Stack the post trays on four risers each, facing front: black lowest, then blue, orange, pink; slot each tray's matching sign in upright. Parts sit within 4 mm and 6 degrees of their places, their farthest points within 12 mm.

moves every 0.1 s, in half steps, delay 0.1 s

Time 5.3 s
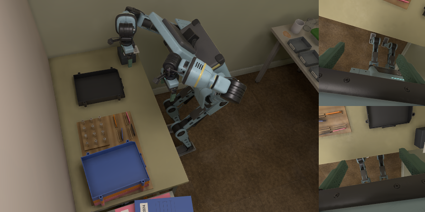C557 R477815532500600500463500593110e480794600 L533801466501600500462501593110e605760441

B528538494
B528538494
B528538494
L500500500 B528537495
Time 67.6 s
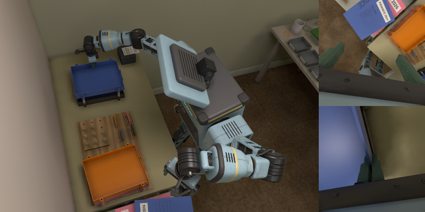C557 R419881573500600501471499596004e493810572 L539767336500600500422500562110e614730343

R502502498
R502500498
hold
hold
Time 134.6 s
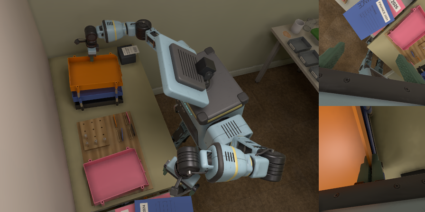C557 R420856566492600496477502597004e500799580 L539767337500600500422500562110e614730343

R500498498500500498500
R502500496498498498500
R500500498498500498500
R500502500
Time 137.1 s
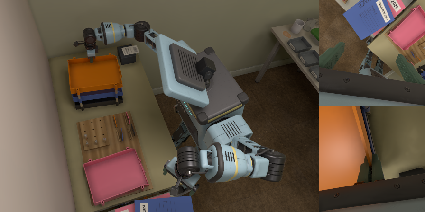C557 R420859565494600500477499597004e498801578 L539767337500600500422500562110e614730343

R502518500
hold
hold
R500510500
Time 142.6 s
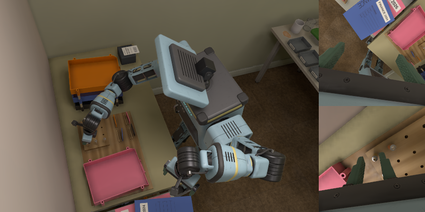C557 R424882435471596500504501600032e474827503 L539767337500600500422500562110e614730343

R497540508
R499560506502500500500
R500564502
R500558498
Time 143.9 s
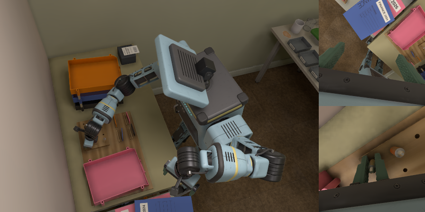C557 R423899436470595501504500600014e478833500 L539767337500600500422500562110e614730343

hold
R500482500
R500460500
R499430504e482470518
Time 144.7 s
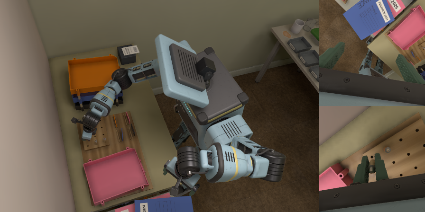C557 R423876438470595501503500600014e473826506 L539767337500600500422500562110e614730343

R487404553
R483410566
R480424580
R476438590500498498500
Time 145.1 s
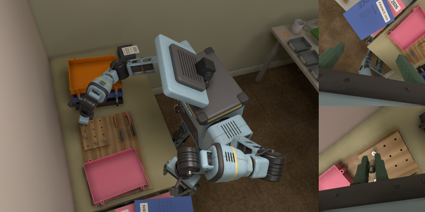C557 R420855451470595501503500600014e470817516 L539767336500600500422500562110e614730343

R473448597
R473462603e508474578
R474472608
R474476608
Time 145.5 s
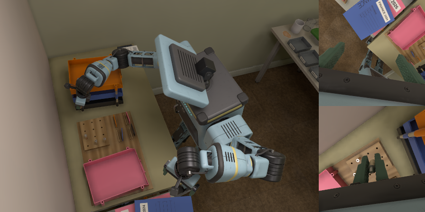C557 R414845472470596501502500600014e470812532 L539767336500600500422500562110e614730343

R472478607
R470480607500498500500
R472480607
R472478609
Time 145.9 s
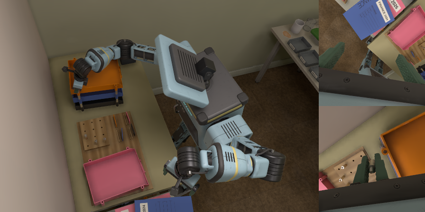C557 R408840496470596500502500600014e475808547 L539767337500600500422500562110e614730343

R472478609e526476552
R472480609
R472480607
R472480607
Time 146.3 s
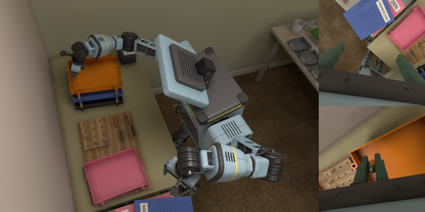C557 R402836519470596500502500600014e480804558 L539767337500600500422500562110e614730343

R472480609
R472484609500498502500
R472490609
R472502605
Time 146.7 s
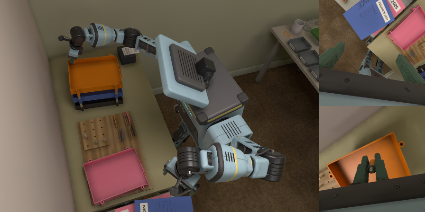C557 R396832543470595500501500600014e483801563 L539767337500600500422500562110e614730343

R475512598502500500500
R483524568
R489530537
R496522514
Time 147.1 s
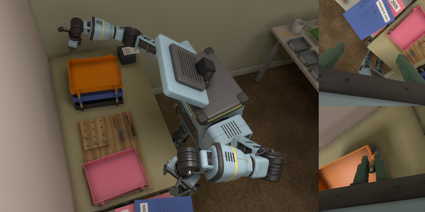C557 R392835561470595500500500600014e483799563 L539767337500600500422500562110e614730343

hold
hold
hold
R501514496
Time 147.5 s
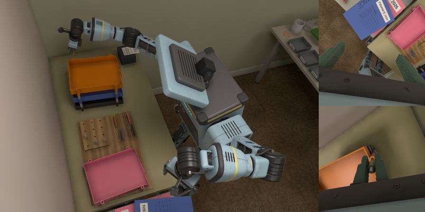C557 R392837562470595501500500600014e483800563 L539767337500600500422500562110e614730343

R501526494
R501534496e505506507
R500536498
R500538498
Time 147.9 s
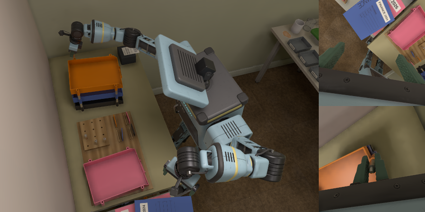C557 R392843561470595501500499600014e484801564 L539767336500600500422500562110e614730343

R500536498
R500526500
R498516500
R500510500
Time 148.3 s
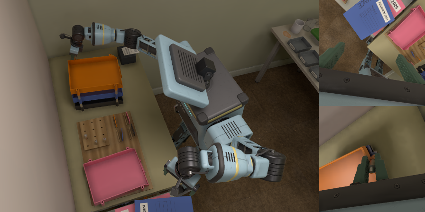C557 R392847561469595501500500600014e485803565 L539767336500600500422500562110e614730343

R500506500
hold
hold
hold
R500506500498500498518
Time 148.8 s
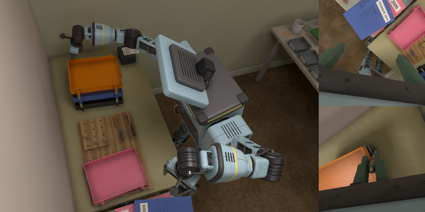C557 R392847561470595501500499600014e485803565 L539767336500600500422500562110e614731343

hold
R500504500500500500500
hold
R500488500
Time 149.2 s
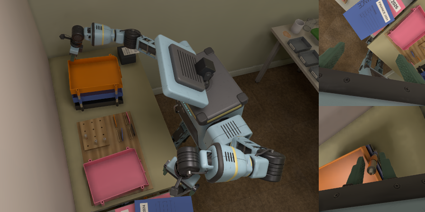C557 R392849561470596500500500600032e485804564 L539767337500600500422500562110e614731343

R500470500
R500446500
R500426498
R505430480500500498500
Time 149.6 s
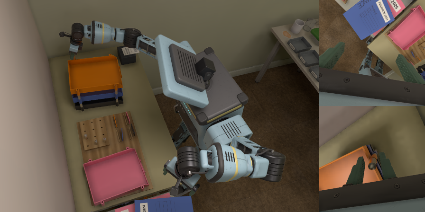C557 R392842561470595500500500600032e484802564 L539767337500600500422500562110e614731343

R512456451
R520484424501502496500
R524502404501504494500
R528512393499502492500e488508482
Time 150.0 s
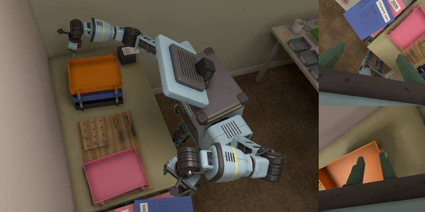C557 R394832551471596501501500600032e483799563 L539767337500600500422500562110e614730343

R529518389499502492500e485508476
R529520389499504492500e482512469
R528524391499504492500e477516463
R528524391499502492500
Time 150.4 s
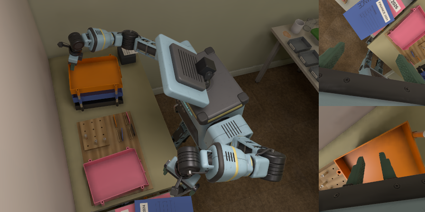C557 R400835528477597501504500600032e480802558 L539767337500600500422500562110e614730343

R528522391499502492500
R528522391499502492500
R528522393499504490500
R528524391499504490500
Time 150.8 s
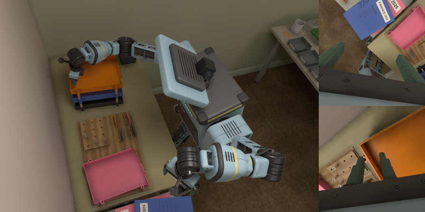C557 R406840504483598501506500600032e475806548 L539767337500600500422500562110e614730343

R528524391499504492500
R528528393501502492500e481510431
R528532393499502492500
R526540396499504494500
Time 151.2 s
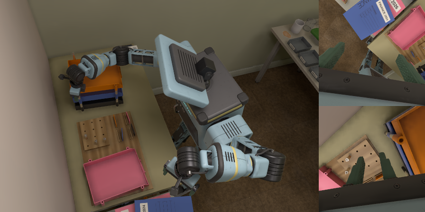C557 R412846481489599501509500600032e470809533 L539767337500600500422500562110e614730343

R525550402499504494500
R524564410499502492500
R520578420499502492500
R516590436499502494500
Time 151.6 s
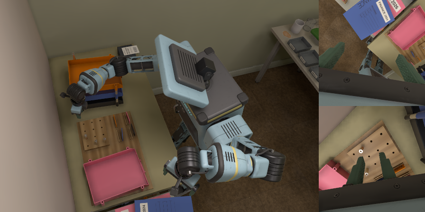C557 R418857459495600501511500599032e469814517 L539767337500600500422500562110e614730343

R512600453499502496500
R508592471499502496500
R504568486
R501540496
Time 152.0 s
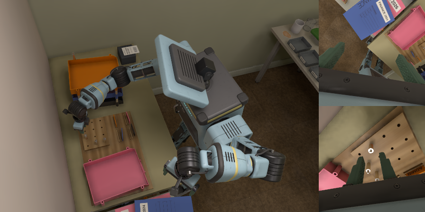C557 R421877448500600500513500599032e472822505 L539767336500600500422500562110e614730343

Re500500500
hold
hold
hold
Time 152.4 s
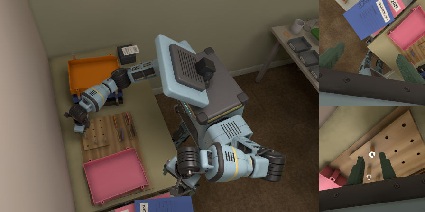C557 R421882448500600500513500599032e472823504 L539767337500600500422500562110e614730343

hold
R502512500
R502526500500502500500
R502544498
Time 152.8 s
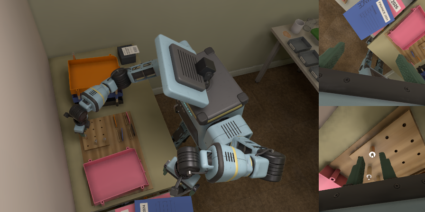C557 R421883448500600500513500599032e472823504 L539767337500600500422500562110e614730343

R500554498
R500554500
R500544500
R502534500
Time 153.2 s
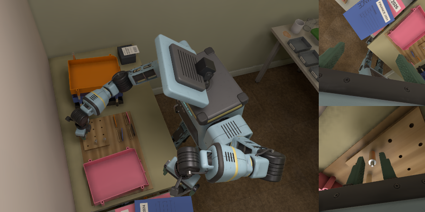C557 R421893448500600500514500599032e474827502 L539767336500600500422500562110e614730343

R500528502
R500514500
R500504498
hold
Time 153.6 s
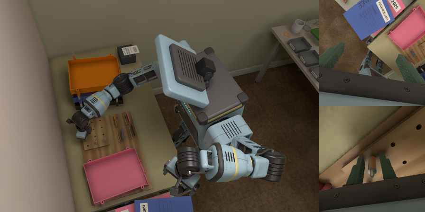C557 R421899448500600500514500599032e476829500 L539767337500600500422500562110e614730343

R500500500500500500468
hold
hold
hold
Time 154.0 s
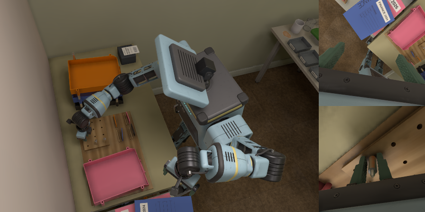C557 R421899448500600500513500599015e476829500 L539767337500600500422500562110e614730343

hold
hold
R500482500
R500462500
R500432502
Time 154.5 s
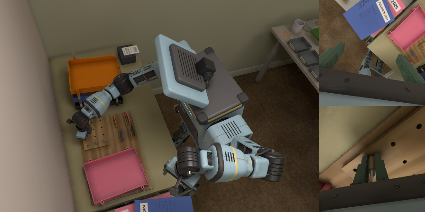C557 R421898448500600500513500599014e475829500 L539767336500600500422500562110e614730343

R501408506
R502392514500502500500e479460538
R505392523500504498500e480458542
R508394535e484462546
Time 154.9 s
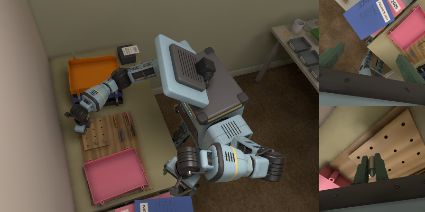C557 R421879449499600500514500599014e472823507 L539767337500600500422500562110e614730343

R510400546500502498500e489466551
R512406560
R515416573500502500500
R517430585e501460587
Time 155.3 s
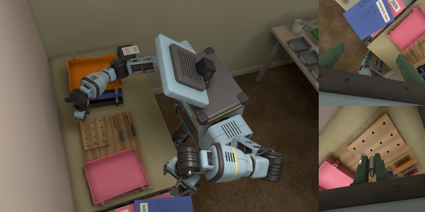C557 R424857459500600500516500599014e470815519 L539767336500600500422500562110e614730343

R518444595500504498500e505446599
R521460604e517458601
R523472606500502498500e530478597
R522478610500502500500
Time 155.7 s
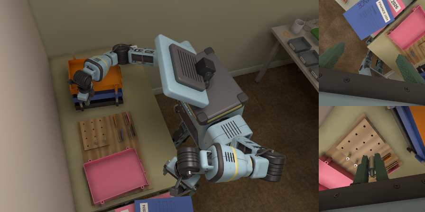C557 R428845478500600500518500598014e471807539 L539767336500600500422500562110e614730343

R524486610500504498500
R524488610
R522486610500502500500
R522486610500504500500
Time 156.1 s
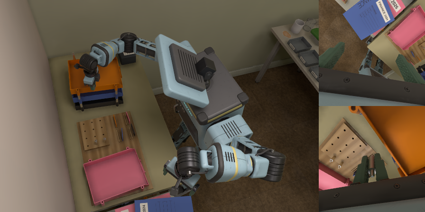C557 R433841502500600500520500598014e481804559 L539767337500600500422500562110e614730343

R524486610
R522486610
R522486610500502500500
R524488610500504500500
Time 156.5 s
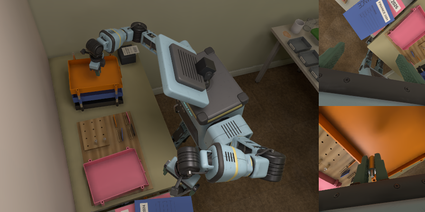C557 R438837526500600500521500598014e494798575 L539767337500600500422500562110e614730343

R524488610
R522488610500502498500
R522490612
R522496610500502500500
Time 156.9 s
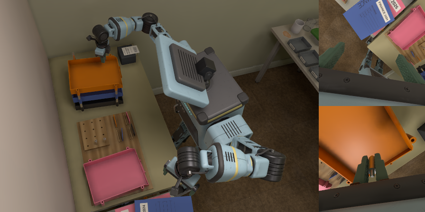C557 R443835550500600500523500597014e510790586 L539767337500600500422500562110e614730343

R523500604
R518508579500502500500
R510514548e523494507
R503512521
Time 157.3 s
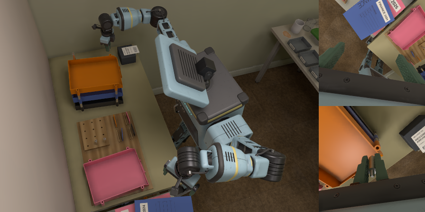C557 R448834571500600499524501597014e522783591 L539767337500600500422500562110e614730343

hold
R500500500
hold
hold
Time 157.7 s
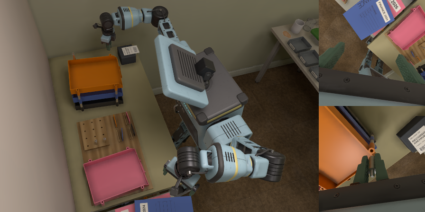C557 R448836574500600500525500597014e523783591 L539767337500600500422500562110e614731343

hold
hold
R498500498
hold
hold
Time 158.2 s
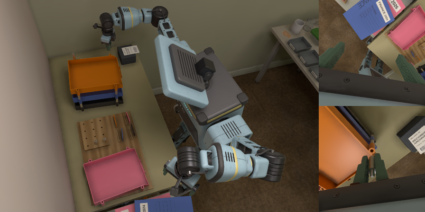C557 R448836574500600500524500597014e523783591 L539767337500600500422500562110e614731343

hold
R502514498
R502528496
R502536498
R500538500
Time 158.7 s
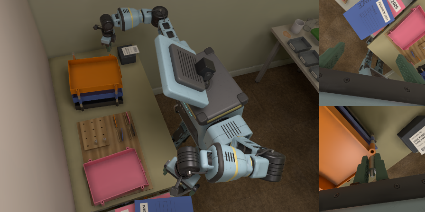C557 R449839573500600500524500597014e523783591 L539767337500600500422500562110e614731343

R500540500
R500538498
R500528500
R500516500
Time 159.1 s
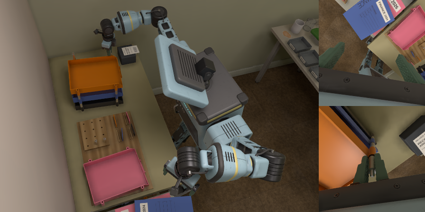C557 R449847573500600500524500597014e522783591 L539767337500600500422500562110e614731343

R500508500
R500504500
hold
hold
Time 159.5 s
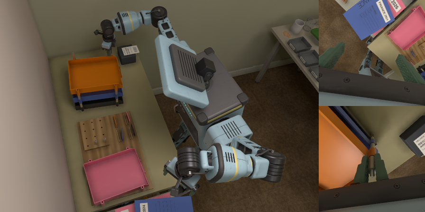C557 R449848573500600500524500597014e522783591 L539767336500600500422500562110e614731343

hold
hold
R500504500500500500518
hold
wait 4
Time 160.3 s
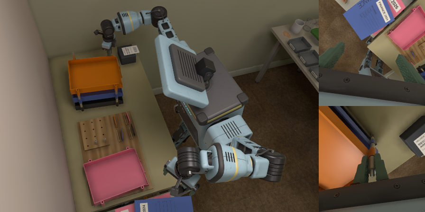C557 R449848573500600500524500597014e522783591 L539767336500600500422500562110e614731343

hold
R500498500
R500494500
R500480500
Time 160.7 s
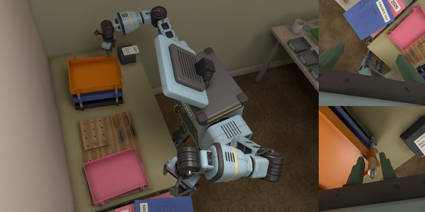C557 R449848573500600500524500597032e522783591 L539767337500600500422500562110e614731343

R500462500
R500438500
R501426496
R499442474
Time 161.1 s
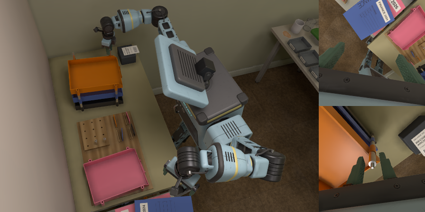C557 R449840573500600500524500597032e523782591 L539767337500600500422500562110e614731343

R495466447500498500500
R492490418500496498500
R491504400500496498500
R492514392500496500500
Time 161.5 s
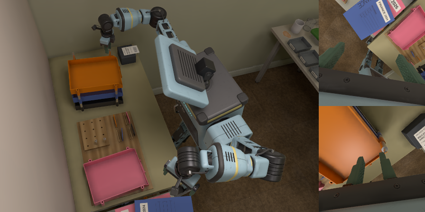C557 R448832563500600500523500597032e519784590 L539767337500600500422500562110e614731343

R492518392500496500500
R492520392500494500500
R490522394500494500500
R490524394500496500500e437536456
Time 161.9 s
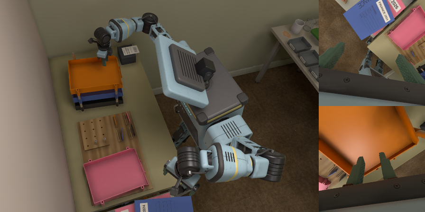C557 R446835539500600500520500598032e506792584 L539767337500600500422500562110e614731343

R492524394500496500500
R492522394500494500500
R494526392500494500500
R492522394500494502500
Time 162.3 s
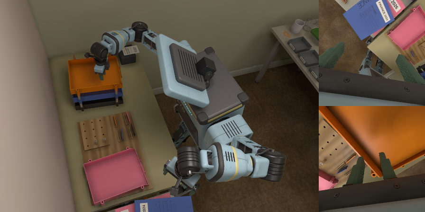C557 R444841516500600500516500599032e492800573 L539767337500600500422500562110e614730343

R492522394500494500500
R492522394500494500500
R492522394
R492524394500496502500e458518418
